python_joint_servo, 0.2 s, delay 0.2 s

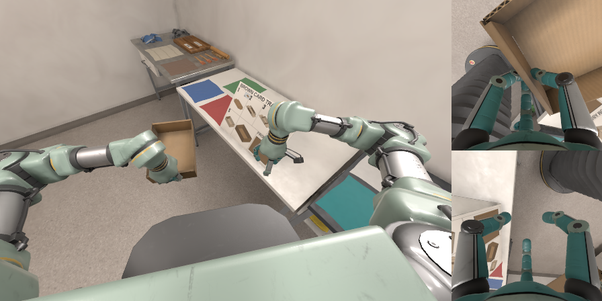R joints 65 51 -71 127 119 -121 17, 391 -227 997, 0 1 -100, -12 99 1, 60, tips 0 -38 147, 33 19 147, -33 19 146. L joints 72 38 -86 131 -155 115 53, 403 140 983, 20 0 -98, 98 0 20, 3, tips 0 15 146, 5 -4 146, -5 -4 145. Torso joints 472. Base. Head -10 52. Camera 102 -11 1500, 60 -11 -79, -17 -98 0
right.servo_j([1.140, 0.892, -1.240, 2.211, 2.077, -2.118, 0.297])
right.gripper.move(0.060)
right.move_thumb(0.000, -0.038, 0.147)
right.move_index(0.033, 0.019, 0.147)
right.move_middle(-0.033, 0.019, 0.146)
left.servo_j([1.263, 0.664, -1.503, 2.293, -2.709, 2.011, 0.929])
left.gripper.move(0.003)
left.move_thumb(0.000, 0.015, 0.146)
left.move_index(0.005, -0.004, 0.146)
left.move_middle(-0.005, -0.004, 0.145)
torso.move(0.472)
base.move(0.000, 0.000, 0.000)
head.move(-0.175, 0.908)

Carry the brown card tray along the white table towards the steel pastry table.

right.servo_j([1.138, 0.899, -1.238, 2.219, 2.075, -2.115, 0.297])
right.move_thumb(0.000, -0.038, 0.146)
right.move_index(0.033, 0.019, 0.146)
left.servo_j([1.266, 0.661, -1.506, 2.302, -2.716, 2.018, 0.937])
left.gripper.move(0.031)
left.move_thumb(0.000, -0.011, 0.129)
left.move_index(-0.026, 0.015, 0.116)
left.move_middle(0.025, 0.014, 0.116)
base.move(0.051, 0.075, 0.000)
